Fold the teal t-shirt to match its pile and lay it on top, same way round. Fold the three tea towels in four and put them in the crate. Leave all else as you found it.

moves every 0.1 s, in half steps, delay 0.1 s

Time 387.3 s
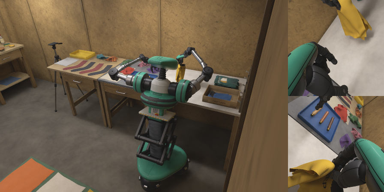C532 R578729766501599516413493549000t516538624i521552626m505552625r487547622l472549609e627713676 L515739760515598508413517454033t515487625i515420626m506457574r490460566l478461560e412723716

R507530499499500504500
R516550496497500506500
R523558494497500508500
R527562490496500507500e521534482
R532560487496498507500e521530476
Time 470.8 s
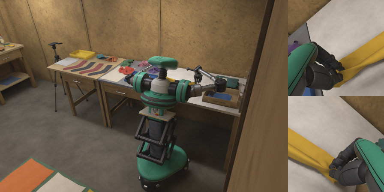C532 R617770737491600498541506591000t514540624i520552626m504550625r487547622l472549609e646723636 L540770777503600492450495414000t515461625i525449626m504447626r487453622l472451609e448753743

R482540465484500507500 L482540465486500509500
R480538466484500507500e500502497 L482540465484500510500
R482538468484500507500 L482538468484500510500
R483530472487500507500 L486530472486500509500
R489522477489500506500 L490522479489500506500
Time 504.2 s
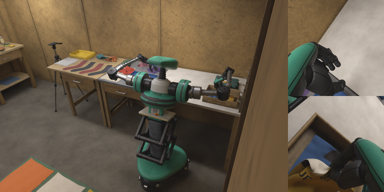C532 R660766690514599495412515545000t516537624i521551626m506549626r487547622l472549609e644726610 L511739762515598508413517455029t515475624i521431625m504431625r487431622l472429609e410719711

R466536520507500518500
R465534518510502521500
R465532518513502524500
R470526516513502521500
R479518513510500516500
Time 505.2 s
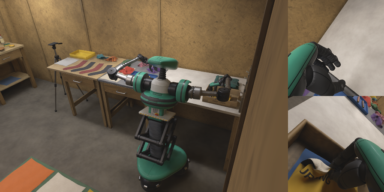C532 R648777697490599506412488546000t516537624i521551626m506549626r487547622l472549609e644728610 L511739762515598508413517455029t515475624i521431625m504431625r487431622l472429609e410719711

Rt503528488i498480491
R499498501499500499500t502520492i499488495m499496497r500505500l499505501
R497500500497500497500t500502498i500504499m499511500r499513501l499512501
R497498500496498493500t499490500i499514500m498517499r499522502l500519501
R499498501496500490500t499487501i500515500r500517501l500514500
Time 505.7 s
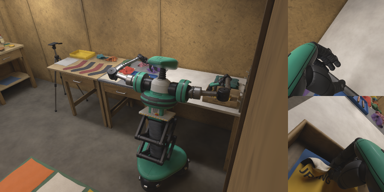C532 R648777697491599505412490546002t516538623i521555626m505554626r487555622l471557610e645728610 L511739762515598508413517455029t515475624i521431625m504431625r487431622l472429609e410719711

R499498501496500490500t499487502i500515499m499512500r501510499l501506499
R497498500494500492500t500494501i500506499m500505500l501505499
R497498500494500492500t500499500
Ri500499500
R497500500497500497500m500502500l500501500
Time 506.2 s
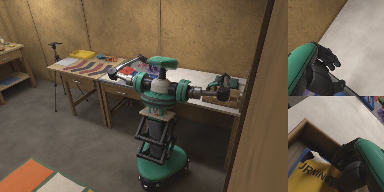C532 R648777697499600501411499546028t515525624i521569625m504567625r487568622l472570609e645728611 L511739762515598508413517455029t515475624i521431625m504431625r487431622l472429609e410719711

hold
Rm500503501
hold
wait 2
R499488501
R499474501
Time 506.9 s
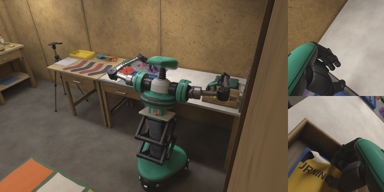C532 R648776697499600500411500546028t515525624i521568625m504568625r487568622l472570609e645728611 L511739762515598508413517455029t515475624i521431625m504431625r487431622l472429609e410719711

R500456500
R500446500m500499500
R500444500
R500444500
R497448503500504500500
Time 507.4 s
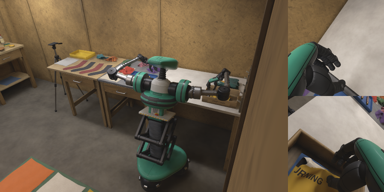C532 R648764697500600500411500546028t515525624i521568625m504568626r487568622l472570609e645726612 L511739762515598508413517455029t515475624i521431625m504431625r487431622l472429609e410719711

R494450506500510500500
R492452509501516501500
R489454511501524501500
R486456514503530503500
R486458517503534503500
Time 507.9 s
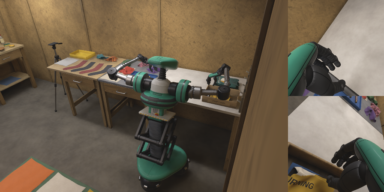C532 R646752700499600501420499560028t515525624i521568625m504568626r487568622l472570609e645725611 L511739762515598508413517455029t515475624i521431625m504431625r487431622l472429609e410719711

R487468516501530504500
R490478513501524501500
R493488507501514501500
hold
hold
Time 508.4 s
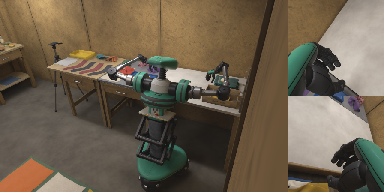C532 R643747702498600502432497573028t515525624i521568625m504568626r487568622l472570609e644724609 L511739762515598508413517455029t515475624i521431625m504431625r487431622l472429609e410719711

hold
hold
R506506489501494501500t500502500i500498500m500497499r500497500l500497500
R513514479504488504500t500508500i500493500m500491499r500491500l500491500
R520526466507480507500t500509500i500491500m500492500r500492500
R524534459509476508500t501507498i500497499m500498499r500496500l500496500
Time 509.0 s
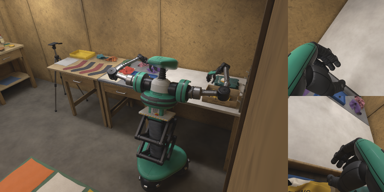C532 R645749699495600505427493568016t515531624i521563625m504562625r487562622l472563609e643725607 L511739762515598508413517455029t515475624i521431625m504431625r487431622l472429609e410719711

R525540458507476510500t500499500i500499500m500499500r500498500l501498500
R523542460509478511500t500502500i500496500m500496500r500497500l500497500
R518546465509480511500t499500501i500498501m500497501
R515548467509484511500t500503500i500496500m500496500
R513548470509486511500m500499500
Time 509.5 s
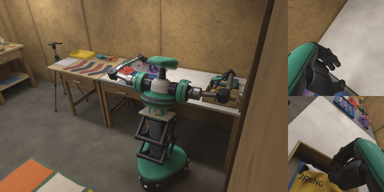C532 R650761689484598510417481552009t515534624i521559625m504558625r487558622l472559609e642727602 L511739762515598508413517455029t515475624i521431625m504431625r487431622l472429609e410719711

R511550475507490513500t501513496i500492497m500496498
R508554477507492513500t500500501i500499500m500499500
R506554483507494513500t500502500i500499500m500499500
R503546486506496511500t501507498i499496499m500498500
R501534493503498508500t500498501i500501501m500501501
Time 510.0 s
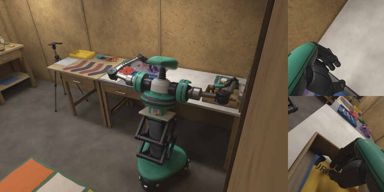C532 R652773684472595515416468544000t515540623i521555625m504556625r487558622l472559609e642729601 L511739762515598508413517455029t515475624i521431625m504431625r487431622l472429609e410719711

R499518496501498504500i500502501
hold
R501500499m500501500
hold
hold
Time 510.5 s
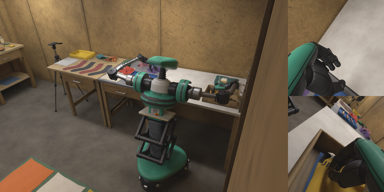C532 R652776684470594516417466543005t515537625i521557626m504557625r487558622l472559609e642729602 L511739762515598508413517455029t515475624i521431625m504431625r487431622l472429609e410719711

R499498501
R494498503
R490500504
R490500504501500501500
R489500506
R489500506
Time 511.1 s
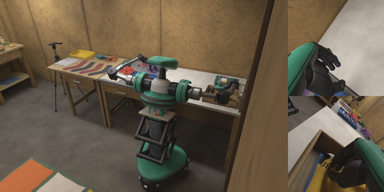C532 R650776685469594516417465543005t515536625i521557626m504557625r487558622l472559609e642729602 L511739762515598508413517455029t515475624i521431625m504431625r487431622l472429609e410719711

R489502506
R490502504
R489502506501500501500
R489500506
R489502506
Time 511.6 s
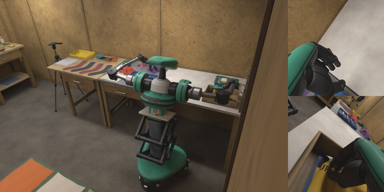C532 R647776686469594516417465543005t515536625i521557626m504557625r487558622l472559609e642729601 L511739762515598508413517455029t515475624i521431625m504431625r487431622l472429609e410719711

R490502504
R490502504
R490500507501500501500
R490502507
R489502506
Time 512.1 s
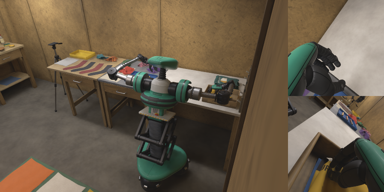C532 R645777688468593517417464543005t515536625i521557625m504557625r487558622l472559609e642729601 L511739762515598508413517455029t515475624i521431625m504431625r487431622l472429609e410719711

R490504504
R490502504
R489502506501500501500
R489502506
R490504504
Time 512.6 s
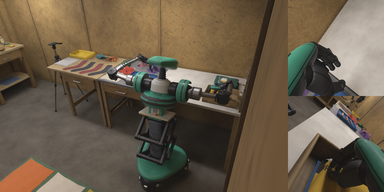C532 R642778689468593517417463542005t515536625i521557626m504557625r487558622l472559609e642730601 L511739762515598508413517455029t515475624i521431625m504431625r487431622l472429609e410719711

R490504504
R493502504
hold
hold
Rt500501500
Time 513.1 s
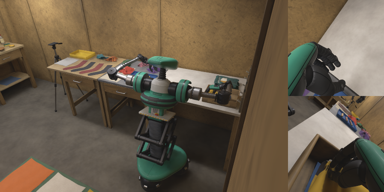C532 R640778690467593518417463542005t515537625i521557625m504557625r487558622l472559609e642730601 L511739762515598508413517455029t515475624i521431625m504431625r487431622l472429609e410719711

Rt500499500i500502500m500501500r500501500l500501500
R501486499t500493499i500507500m500507500r500507500l500507500
R503470497t500485499i500512500m500512500r500511500l501509500
R503448497499502499500t500487500i500511500m500511500r500511500l501509500
R503434497496502496500t500493500m500507500l500508500
R501428501493504493500i500503500
R500430506491510492500
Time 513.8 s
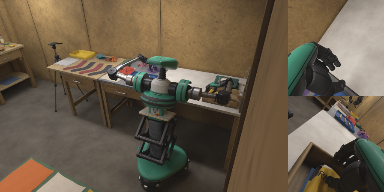C532 R641767689470594516417466544031t515523624i521569625m504569625r487570622l472571610e641728600 L511739762515598508413517455029t515475624i521431625m504431625r487431622l472429609e410719711

R497434511490518487500
R494436514489524486500
R492442517489530486500
R492446520489532486500
R493456521491532489500
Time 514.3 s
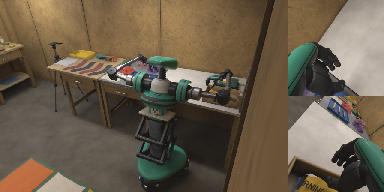C532 R641752693483598512425480562031t515524624i521570625m504570625r487570622l472573609e641727599 L511739762515598508413517455029t515475624i521431625m504431625r487431622l472429609e410719711

R493464521494532492500
R492470520496532496500
R490472518499530499500
R487474518499528499500
R487476518499528499500
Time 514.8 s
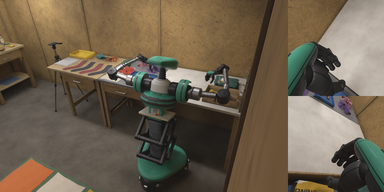C532 R639743698492599510444487582031t515524624i521570625m504570625r487570622l472573609e640726598 L511739762515598508413517455029t515475624i521431625m504431625r487431622l472429609e410719711

R485478521499530499500
R483480523499530499500
R480480523499530499500
R480482523497530500500
R479482524497532500500
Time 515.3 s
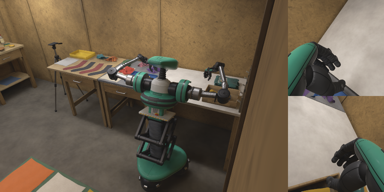C532 R635738703496599510467489594031t515524624i521570625m504570625r487570622l472573609e641725600 L511739762515598508413517455029t515475624i521431625m504431625r487431622l472429609e410719711

R477484526497532500500
R476488527499532499500
R475490526499532499500
R473492527497532500500
R472492528497532500500e511488537
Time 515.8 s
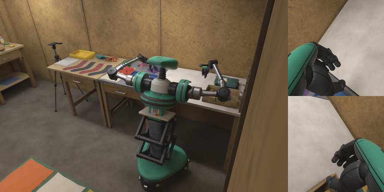C532 R629735710499600509495491599031t515524624i521570625m504570625r487570622l472573609e643724607 L511739762515598508413517455029t515475624i521431625m504431625r487431622l472429609e410719711

R476496524497528500500e510486533
R482498518497522500500e509488525
R489500509499512501500
hold
hold
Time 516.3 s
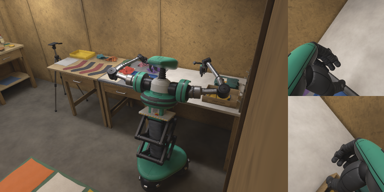C532 R624734714500600507513493599031t515524624i521570625m504570625r487570622l472573609e645722612 L511739762515598508413517455029t515475624i521431625m504431625r487431622l472429609e410719711

R500500500
hold
B499504500
B496512500
B492522500
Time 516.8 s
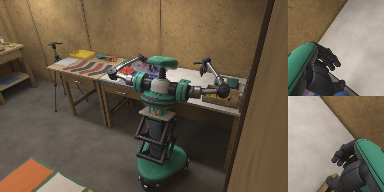C532 R624734715500600507513493599031t515524624i521570625m504570625r487570622l472573609e643722613 L511739762515599508413517455029t515475624i521431625m504431625r487431622l472429609e408719712

B489531500
B487539500
B485545500
B483549500
B482551500
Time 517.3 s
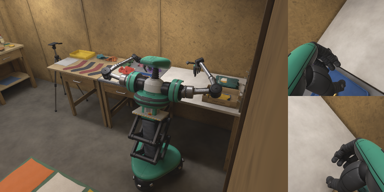C532 R604734718500600507513493599031t515524624i521570625m504570625r487570622l472573609e622722616 L491739765515599508413517455029t515475624i521431625m504431625r487431622l472429609e387719715

B482551500
B483549500
B484545500
R503500500 B487539500
B490531500
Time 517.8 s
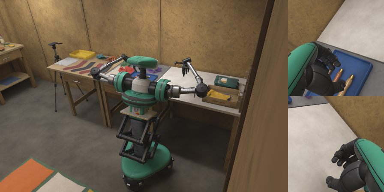C532 R578734721501600507513493599031t515524624i521570625m504570625r487570622l472573609e597722619 L465739769515598508413517455029t515475624i521431625m504431625r487431622l472429609e362719718

B493521500
B496511500
B500507500
B503512500
B506524501
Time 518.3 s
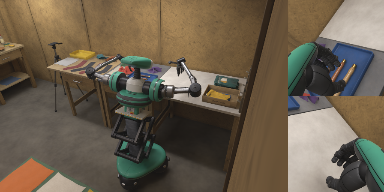C532 R570734723500600508513492599031t515524624i521570625m504570625r487570622l472573609e590722622 L457739770515598508413517455029t515475624i521431625m504431625r487431622l472429609e355719720

B509536501
B512546501
B514554501
B516560502
B517565502
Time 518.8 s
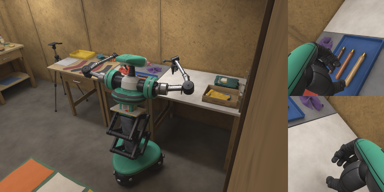C532 R553734738500600507513493599031t515524624i521570625m504570625r487570622l472573609e571722639 L440739786515598508413517454029t515475624i521431625m504431625r487431622l472429609e336719736

B518568502
B517568502
B517566502
B516561501
B514555501
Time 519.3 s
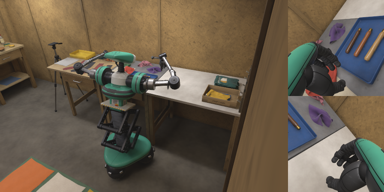C532 R526734762500600507512493599031t515524624i521570625m504570625r487570622l472573609e546722662 L412739809515598508413517454029t515475624i521431625m504431625r487431622l472429609e310719759

B512546501
B509536501
B507524501
B503513501
hold
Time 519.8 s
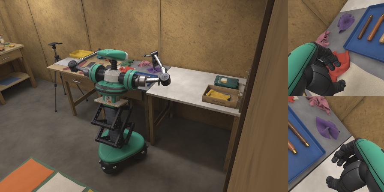C532 R511734776501600507512493599031t515524624i521570625m504570625r487570622l472573609e533722674 L397739822516598508413518453029t515475624i521431625m504431625r487431622l472429609e297719769

hold
hold
hold
hold
hold
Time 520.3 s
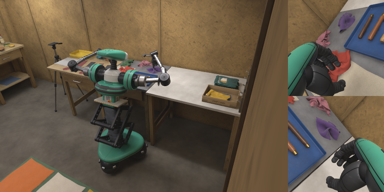C532 R511734776500600507512493599031t515524624i521570625m504570625r487570622l472573609e533722674 L397739822515598508413517453029t515475624i521431625m504431625r487431622l472429609e297719769

hold
L499504518499498501500t500502500i500498500m500498500r500498500l501498500
L494510540499494501500t500507500i500493500m500493500r500493500l501493500
L493518566497492503500t500509500i500491500m500491500r500491500l501492500
L492520582499490504500l500493500
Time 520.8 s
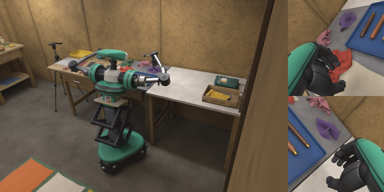C532 R511734776500600507512493599031t515524624i521570625m504570625r487570622l472573609e533722674 L396740827514599508414516451036t515479624i521427625m504427625r487427622l473425609e299723774

L490524592497488506500
L489524593497488506500
L490524595497488506500
L490524595499488507500
L490522595499486507500
